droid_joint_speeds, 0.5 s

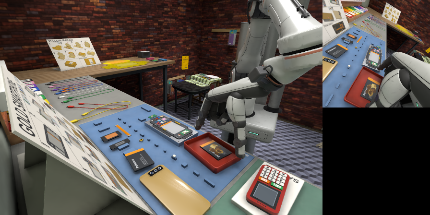R joints -20 18 94 -67 111 107, 570 38 56, 13 -6 -99, -42 -91 0, 97, tips 21 -15 175, 22 143 178, 9 62 105, -14 58 94, -30 55 85. Torso joints 369. Base. Camera 1014 154 344, -75 -52 -41, -57 82 -1

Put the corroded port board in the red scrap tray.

[0.03, -0.05, 0.06, 0.01, -0.06, -0.02, 0.52, 0.001, 0.051, 0.001, 0.000, -0.044, 0.003, 0.000, 0.000, 0.000, 0.000, 0.000, 0.000, 0.000, 0.000, 0.000, 0.000, 0.000, 0.000, 0.000]
